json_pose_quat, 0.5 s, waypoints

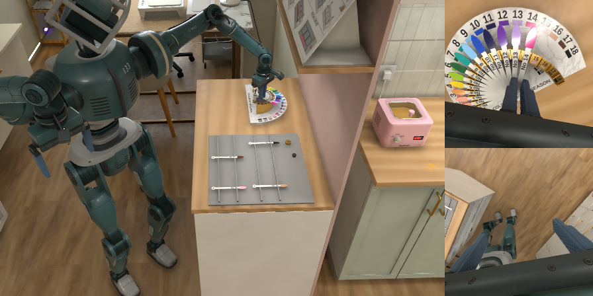R 375 -300 506, 0 0 -100, 0 -100 0, 110. L 191 712 77, 0 0 -100, 1 -100 0, 7. Base. Camera 1137 -554 1191, -51 53 -68, 73 68 -1
{"right": {"position": [0.375, -0.300, 0.506], "rotation": [0.001, -1.000, 0.000, 0.000], "gripper": 0.110}, "left": {"position": [0.191, 0.712, 0.077], "rotation": [0.002, 1.000, 0.005, 0.000], "gripper": 0.007}, "base": [0.000, 0.000, 0.000]}

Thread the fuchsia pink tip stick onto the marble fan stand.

{"left": {"position": [0.191, 0.712, 0.076], "rotation": [0.001, 1.000, 0.005, 0.000], "gripper": 0.022}}
